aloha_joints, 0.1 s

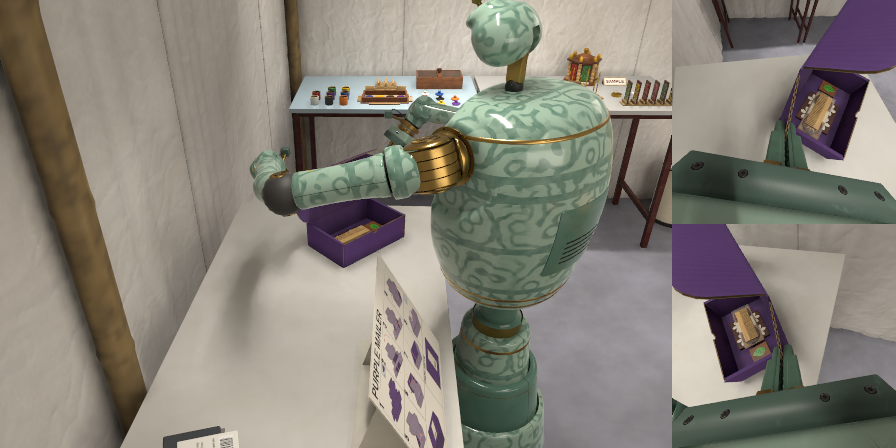R joints 56 30 -49 70 108 -78 -31, 590 -139 200, 21 64 -74, 96 -28 3, 2. L joints 73 46 -84 76 125 -54 -40, 580 200 197, 27 -61 -74, -93 -37 -3, 2. Torso joints 419. Base. Camera -644 1022 982, 68 -53 -51, -63 -78 -3
[1.281, 0.799, -1.474, 1.322, 2.185, -0.948, -0.702, 0.02, 0.984, 0.529, -0.859, 1.224, 1.879, -1.364, -0.545, 0.02, 0.419, 0.000, 0.000, 0.000]

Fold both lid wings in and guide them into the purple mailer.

[1.319, 0.874, -1.582, 1.530, 1.886, -0.711, -0.342, 0.00, 0.909, 0.607, -0.883, 1.446, 1.664, -1.190, -0.262, 0.00, 0.419, 0.000, 0.000, 0.000]
